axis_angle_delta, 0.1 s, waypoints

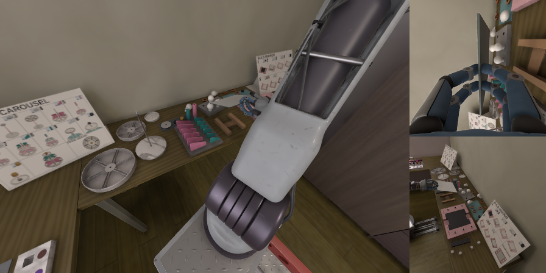R 573 -431 211, 95 -28 -17, -16 4 -99, 0, tips 18 -1 143, 18 12 143, -18 12 143, -18 -1 143. Base. Camera 296 132 571, 49 -50 -72, -71 -70 0

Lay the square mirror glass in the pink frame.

position: 0.0 0.0 0.0; rotation: -0.30 -0.95 0.00 0.5; thumb: 0.0 2.7 -2.1; index: 0.0 -4.1 -2.9; middle: 0.0 -4.1 -2.9; ring: 0.0 3.9 -3.6
base: 2.1 -0.6 -4.3
